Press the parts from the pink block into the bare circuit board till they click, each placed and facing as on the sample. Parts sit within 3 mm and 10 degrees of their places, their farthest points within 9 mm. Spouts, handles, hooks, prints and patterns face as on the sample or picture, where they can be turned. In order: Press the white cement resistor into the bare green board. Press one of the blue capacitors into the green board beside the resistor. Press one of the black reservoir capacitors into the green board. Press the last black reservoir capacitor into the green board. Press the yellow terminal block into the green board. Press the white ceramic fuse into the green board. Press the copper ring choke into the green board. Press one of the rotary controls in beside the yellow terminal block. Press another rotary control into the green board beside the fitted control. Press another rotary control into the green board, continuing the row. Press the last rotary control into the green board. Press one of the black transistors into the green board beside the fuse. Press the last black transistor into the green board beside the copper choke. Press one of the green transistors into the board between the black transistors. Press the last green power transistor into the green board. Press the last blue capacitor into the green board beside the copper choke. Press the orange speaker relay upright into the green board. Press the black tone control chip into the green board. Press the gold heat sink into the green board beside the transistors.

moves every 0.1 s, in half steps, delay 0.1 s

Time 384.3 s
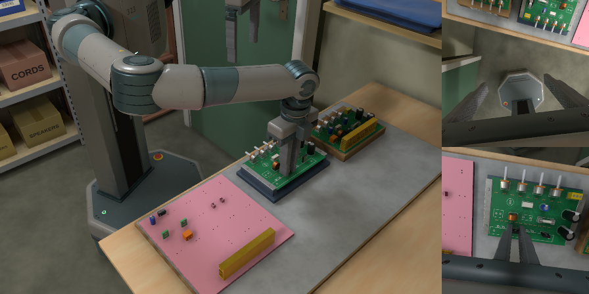C540 R539676438499600500577500564015e457597417 L513626510500600500453500412128e550570585

hold
hold
R498494502
R498486502
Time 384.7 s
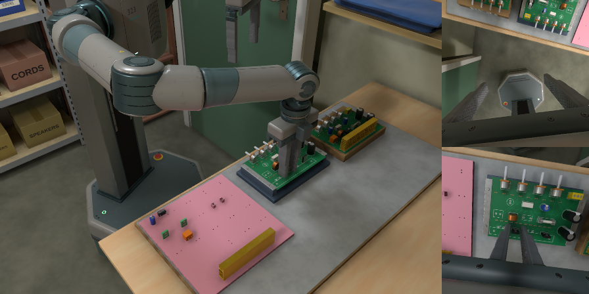C540 R539677438499600500577500564023e457597417 L513626510500600500453500411128e550570585

R500476502
R500464502
R498458500
R488466495
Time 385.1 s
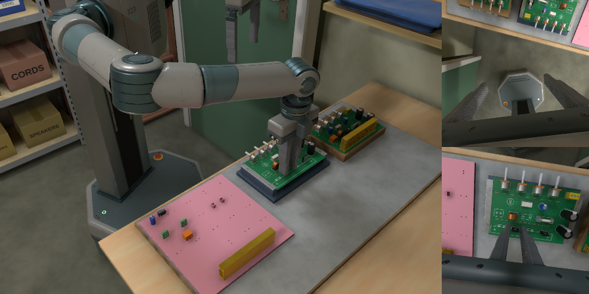C540 R539673438500600500577500564023e457595417 L513626510500600500453500411128e550570585

R473476488e477484488
R452488477
R431494465500500500505
R408498451
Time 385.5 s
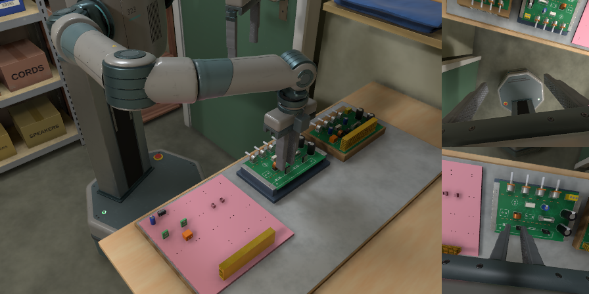C540 R536669436500600500577500564023e454592415 L513626510500600500453500412128e550570585

R387498438
R372498429
R362498426
R358498424e358508454
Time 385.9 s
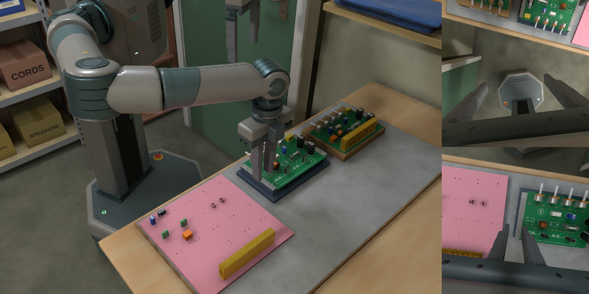C540 R516669425500600500577500564028e431593404 L513626510500600500453500412128e550570585

R358498422e355508463
R360500424e360508472
R364506428
R379520437
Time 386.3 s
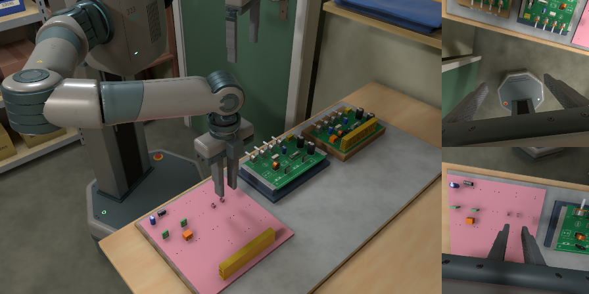C540 R496669414500600500577500564028e412594399 L513626510500600500453500411128e550570585

R396530446
R421534458
R442530470
R465520485
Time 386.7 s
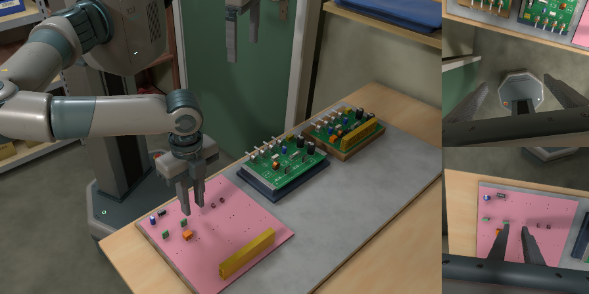C540 R477674403500600500577500564028e391599397 L513626510500600500453500411128e550570585

hold
hold
hold
hold
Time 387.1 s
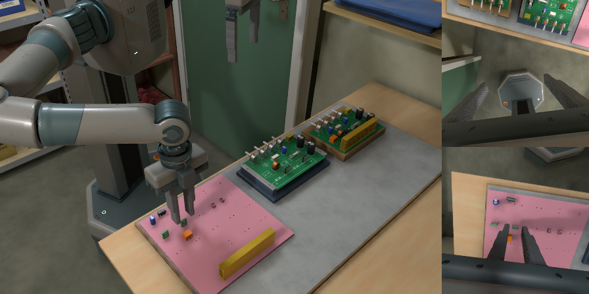C540 R474677401500600500577500564028e389599397 L513626510500600500453500411128e550570585

R498510502
R498520502
R498530502
R500530502
R498524502
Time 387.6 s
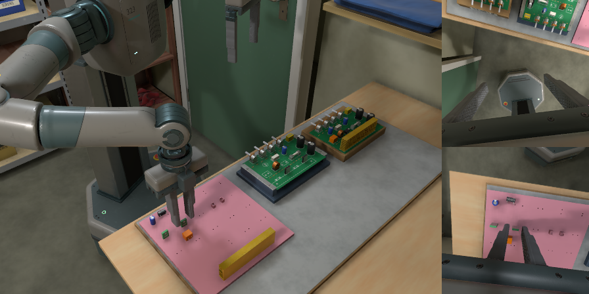C540 R474680401499600500577500564028e390601397 L513626510500600500453500412128e550570585

R500516502
hold
hold
hold
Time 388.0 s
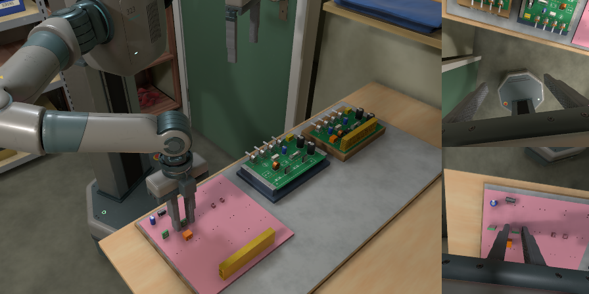C540 R474683401499600500577500564028e390602397 L513626510500600500453500412128e550570585

R498498502500500498472
hold
hold
hold
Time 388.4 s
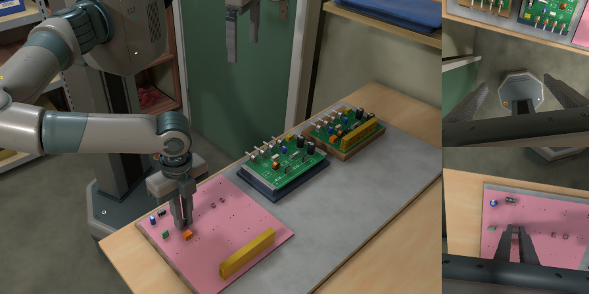C540 R474683401500600500577500564015e389602397 L513626510500600500453500411128e550570585

hold
R500494502
R500492502
R500488502
R498488502
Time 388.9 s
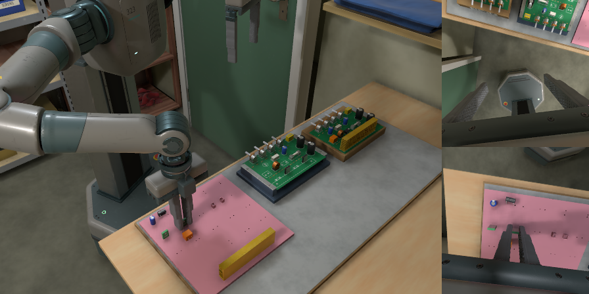C540 R474683401500600500577500564015e389602397 L513626510500600500453500411128e550570585

R498490502
hold
hold
hold
R511484509500512500500
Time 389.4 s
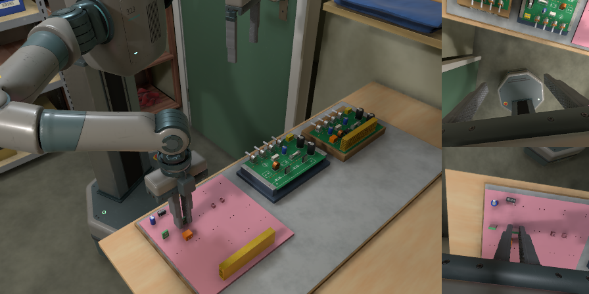C540 R474682401500600500577500564015e389601397 L513626510500600500453500411128e550570585

R523470516500528500500e530482500
R540450527498550500500
R557434536498572500500
R574430549500594500500
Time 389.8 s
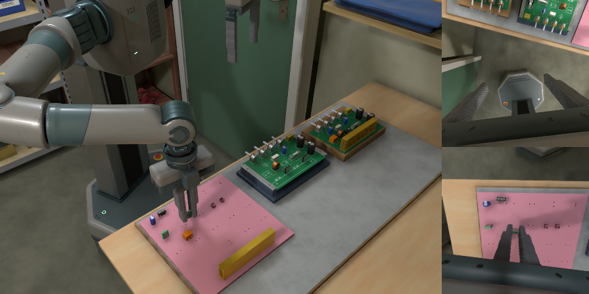C540 R479676404500600500590500544015e395598397 L513626510500600500453500411128e550570585

R588434556500610500500
R595452561500622500500e605466512
R601468563500628500500e612466518
R603482565500632500500
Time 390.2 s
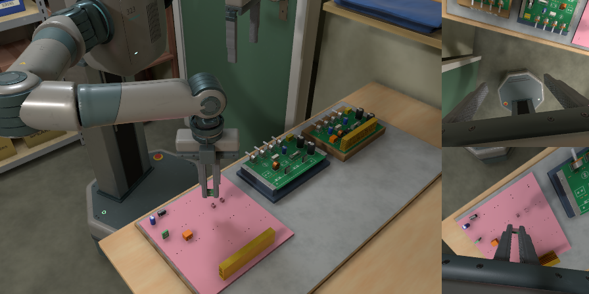C540 R494667413499600500598501481015e411592399 L513626510500600500453500411128e550570585

R605492566500636498500
R605496566500638498500
R607498566500638498500e613486538
R607498568500638498500e618484545
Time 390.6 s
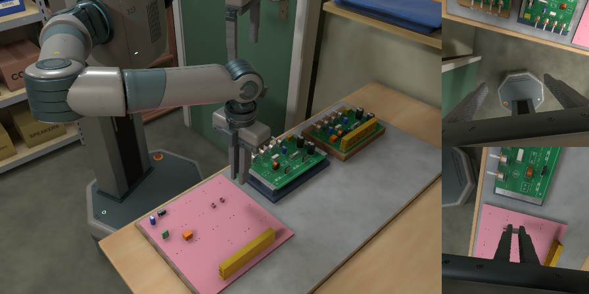C540 R512666424499600500557501418015e430589404 L513626510500600500453500411128e550570585

R611498570498640498500e620486553
R609498568498642498500e619486559
R609498568498640498500
R601498563498630498500
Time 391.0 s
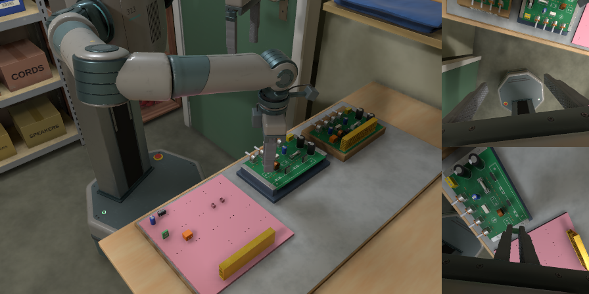C540 R530666434499600500482500402015e448587413 L513626510500600500453500412128e550570585

R588502556500614498500
R570508545500594498500
R553512534500572498500
R536512523500548498500
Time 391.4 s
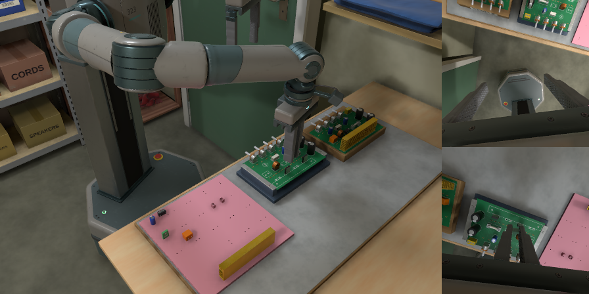C540 R543668442500600500431500427015e461587421 L513626510500600500453500412128e550570585

R519508515
hold
hold
hold
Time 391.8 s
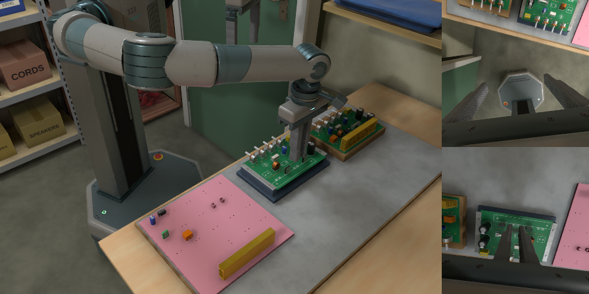C540 R545669444500600500424500435015e463587423 L513626510500600500453500412128e550570585

hold
R498506502
R498516502498502500500
R498524502
R498526502
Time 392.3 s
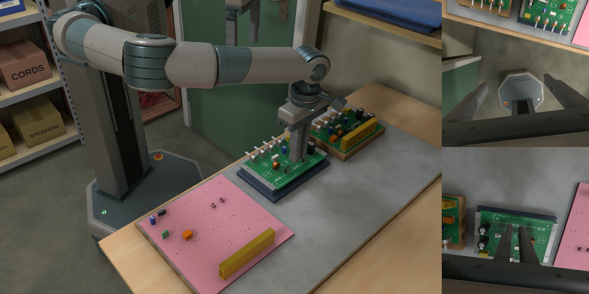C540 R545671444500600500423500436015e464588423 L513626510500600500453500411128e550570585

R498522500500500500500
R498518500
R498514500
R498512502
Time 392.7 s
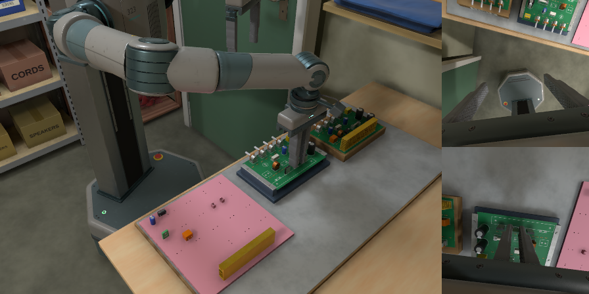C540 R545675444500600500423500436015e464590423 L513626510500600500453500411128e550570585

R498510502
R498508502
hold
hold
hold
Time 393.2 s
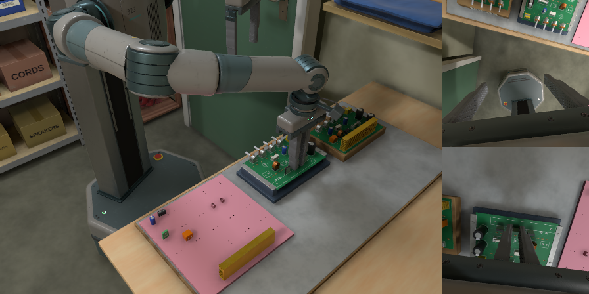C540 R545676444500600500423500436015e464591423 L513626510500600500453500412128e550570585

R498510502
R498514502
R498520502
R498524502
R498526502
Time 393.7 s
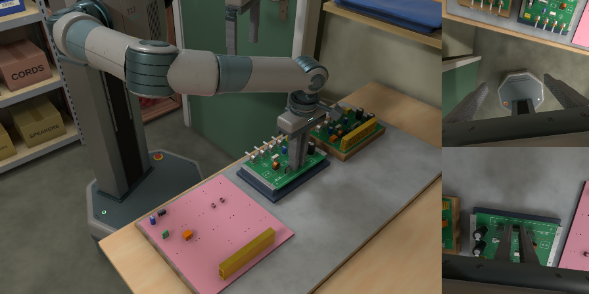C540 R545676444501600500423500436015e464591423 L512626510500600500453500412128e550570585

R498528502
R498530502
hold
hold
R498516502
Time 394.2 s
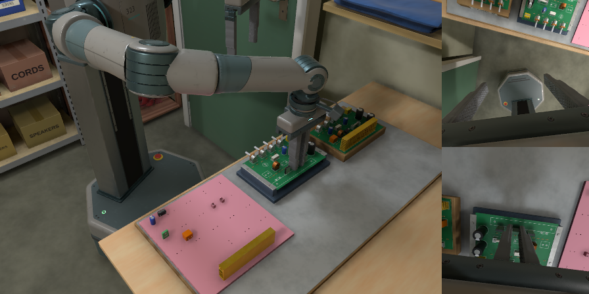C540 R545676444501600499423500436015e465592423 L512626510500600500453500411128e550571585

R498506502
R498502502
R498500502500500500510
R498500502500500500508
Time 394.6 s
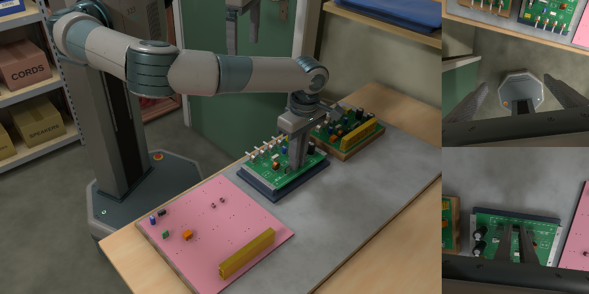C540 R545677444500600500423500436025e464592423 L513626510500600500453500411128e550571585

hold
hold
R496492502
R498484502
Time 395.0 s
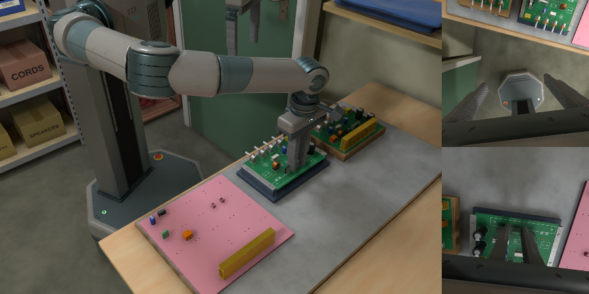C540 R545677444500600500423500436023e464592423 L513626510500600500453500412128e550570585

R498474502
R500460502
R496452500e498474504
R485458493
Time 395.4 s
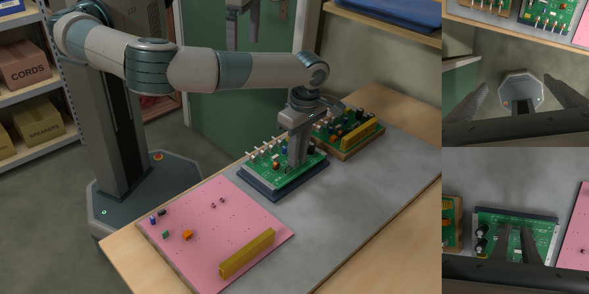C540 R545671444500600500423500436023e464589423 L513626510500600500453500412128e550570585

R469470484
R443484468
R422492454
R397496437
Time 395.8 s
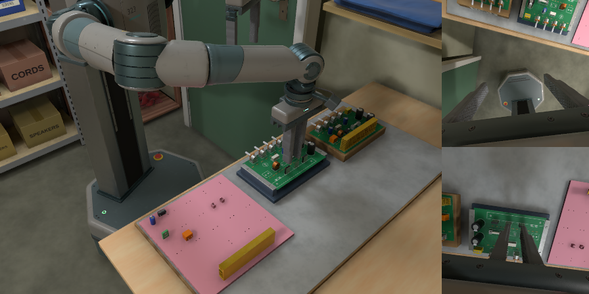C540 R538668439500600500423500436023e456586418 L513626510500600500453500412128e550570585

R376498425500500500505
R362498418
R355498412e359502438
R353498413500498502500
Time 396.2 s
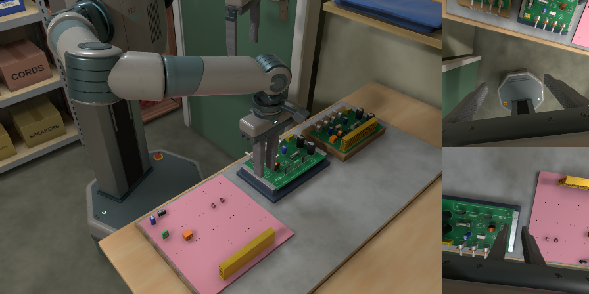C540 R517668426501600499423500436028e435586406 L513626510500600500453500412128e550570585

R353498413
R353498413
R353498413
R355502414e352524481
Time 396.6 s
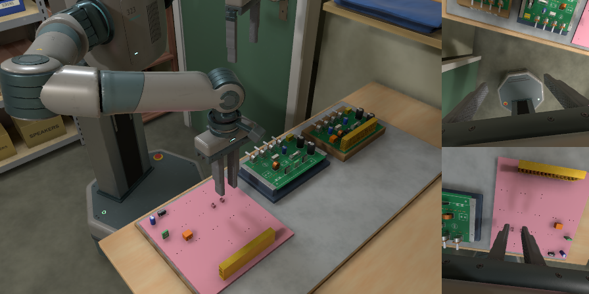C540 R493668411501600500424500435028e409588399 L513626510500600500453500411128e550570585

R359510416
R372526425
R391540436
R414544450
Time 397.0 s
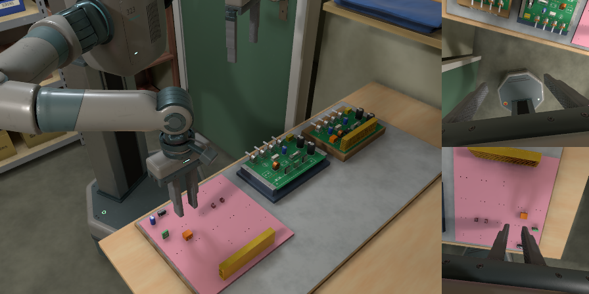C540 R472671398500600500424500435028e387594398 L512626510500600500453500411128e550571585

R437538465
R462522481
hold
hold
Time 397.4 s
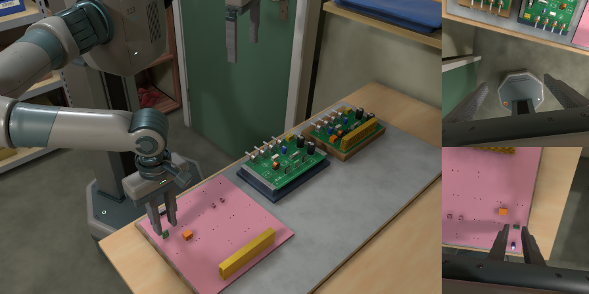C540 R464676393500600500424500435028e380597399 L513626510500600500453500411128e550571586

hold
hold
R498510502500498500500
R498522502
R498530502
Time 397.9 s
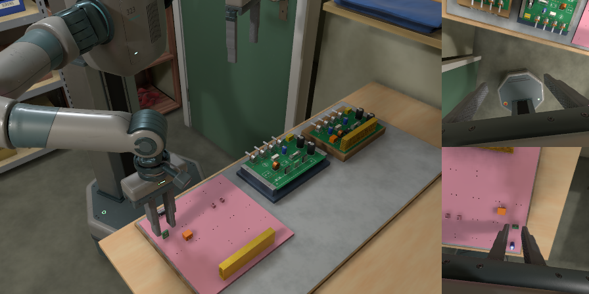C540 R464677393500600500424500435028e380598399 L513626510500600500453500411128e550571585

R500530502
R500522502
R500516502
R500508502
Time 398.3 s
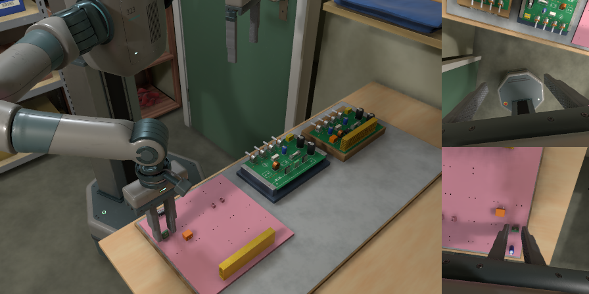C540 R464682393500600500424500434028e380599398 L513626510500600500453500411128e550571585

hold
hold
R498498502500498500472
hold
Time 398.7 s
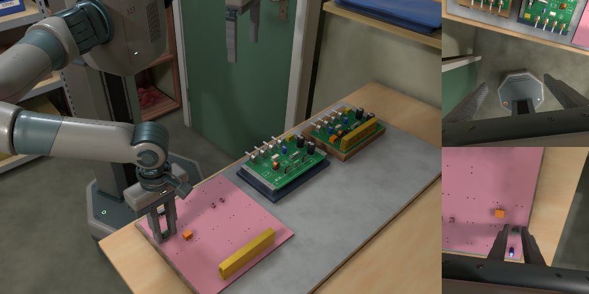C540 R464683393500600500424500434028e380599398 L513626510500600500453500412128e550571585

hold
hold
R500496502
R500494502
R500492502
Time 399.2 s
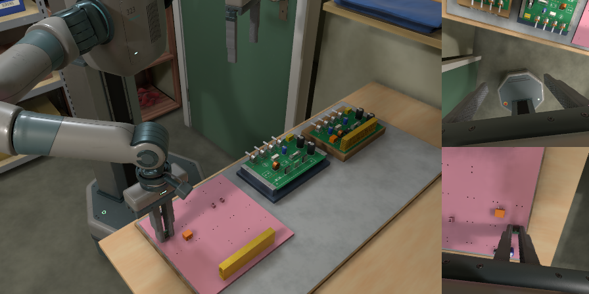C540 R464683393500600500425500434015e380599398 L513626510500600500453500411128e550571585

R500488502
R498488502
R498490504
hold
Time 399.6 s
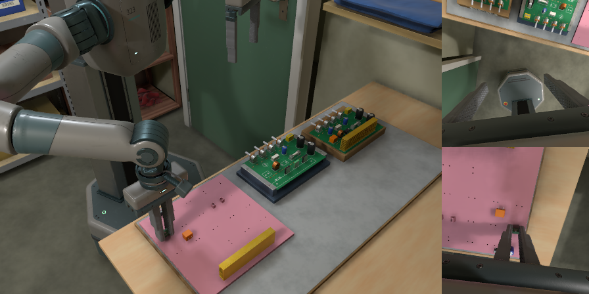C540 R464682393500600500425500434015e380599398 L513626510500600500453500411128e550571585

hold
R500496502
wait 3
R509486507500488500500
R521472514500472500500e524480498
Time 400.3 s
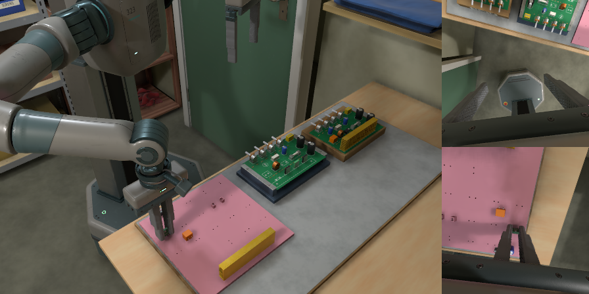C540 R464681393500600500426500433015e380599398 L513626510500600500453500411128e550571585

R538452525500450500500
R555440534500430500500
R572438545500406500500
R586448554500386500500
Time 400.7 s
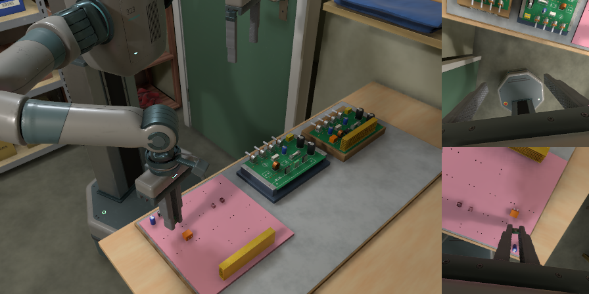C540 R472673398500600500454500411015e388594398 L513626510500600500453500411128e550571585

R597464561500372500500e604470502
R603480565500362500500e611474506
R607490566500358500500e619478511
R607496566500356498500
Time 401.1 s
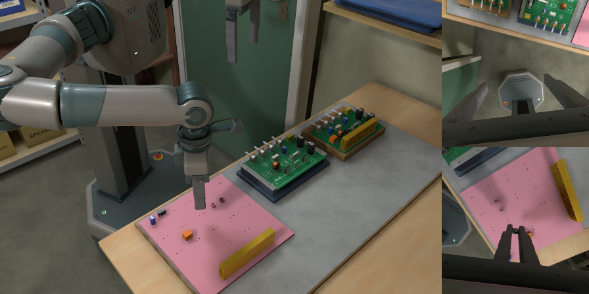C540 R488669407499600500527500404015e405590399 L513626510500600500453500411128e550570585

R609498568500356498500
R609498566502356498500
R607498566500356500500e618500529
R607498566500356500500e619500535
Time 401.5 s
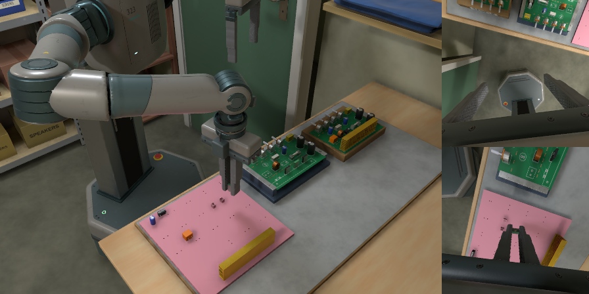C540 R506669417499600500588500453015e424589402 L513626510500600500453500412128e550570585

R605496566500360498500e615502540
R603496565500366498500e609508542
R590498557500380498500e597512541
R578498548500396498500e583512538
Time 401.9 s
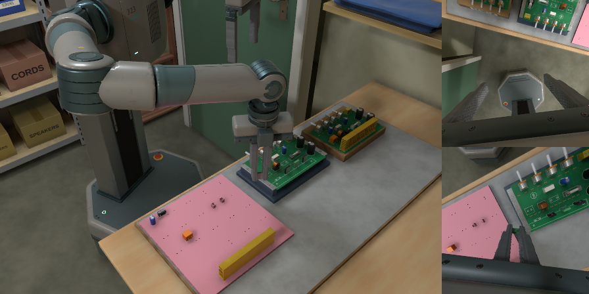C540 R523669427500600500596500527015e441590408 L513626510500600500453500412128e550570585

R559498538500418500500
R542498527500440500500
R525496516500464498500
R511498509
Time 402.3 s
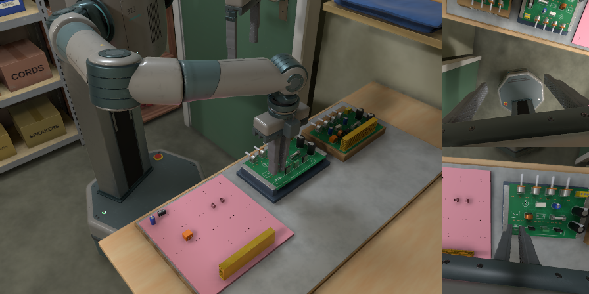C540 R532669432500600500578500562015e449591412 L513626510500600500453500412128e550570585

hold
hold
hold
R498506502
R498514502498500500500
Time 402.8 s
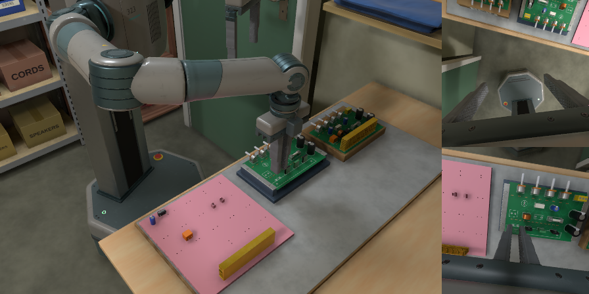C540 R532669433501600500577499564015e450591412 L513626510500600500453500412128e550570585

R498522502
R500526502
R500522502
R500518500
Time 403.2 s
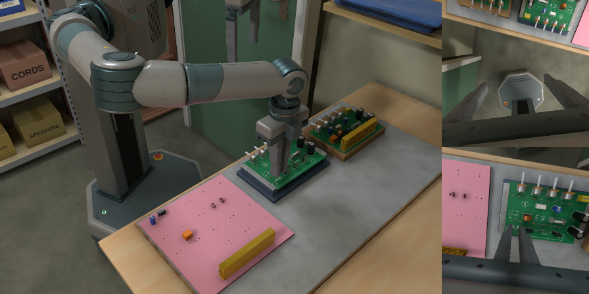C540 R532673433500600499577500564015e450593413 L513626510500600500453500411128e550570585

R498512500
R498510502
R498508502
R498508502
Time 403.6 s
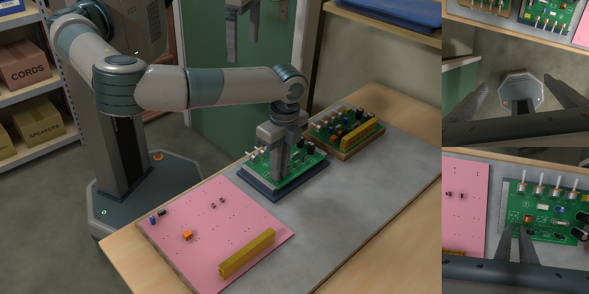C540 R532675432500600499577500564015e450594412 L513626510500600500453500411128e550570585

hold
hold
R500508502
R500514502
R498520502
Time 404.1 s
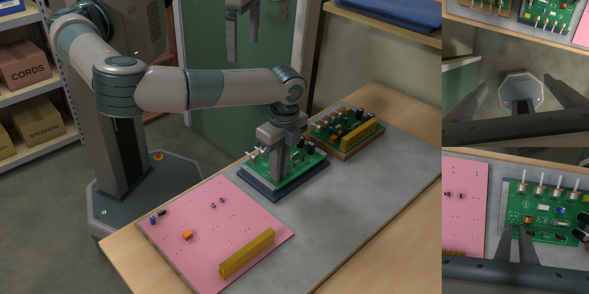C540 R532676433501600499577500564015e450595412 L513626510500600500453500412128e550570585

R498524502
R498526502
R498528502
hold
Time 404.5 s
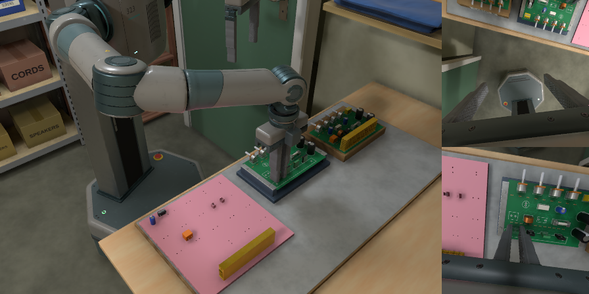C540 R532676433501600499577500564015e451595412 L512626510500600500453500412128e550570585

hold
R498516502
R498506502
R498502502
R498500502500500500510
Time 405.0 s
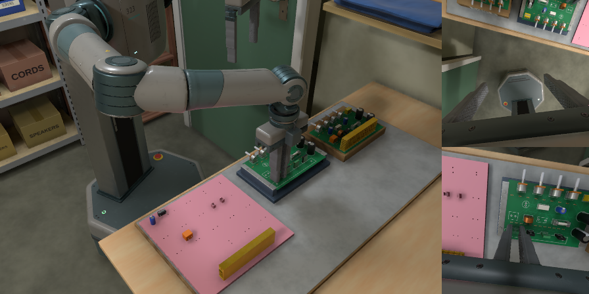C540 R532676433500600499577500564015e451595413 L513626510500600500453500411128e550571585

R498500502500500500508
hold
hold
R498492502
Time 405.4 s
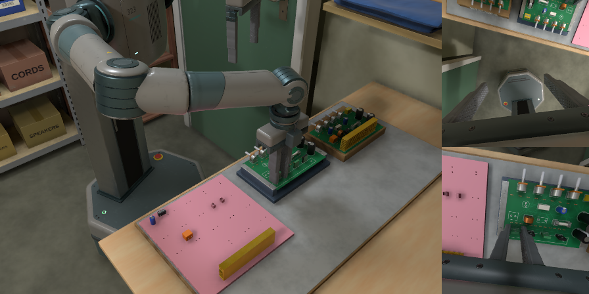C540 R532677433500600500577500564023e450595412 L513626510500600500453500411128e550570585

R498484502
R500472502
R498460502
R496454502
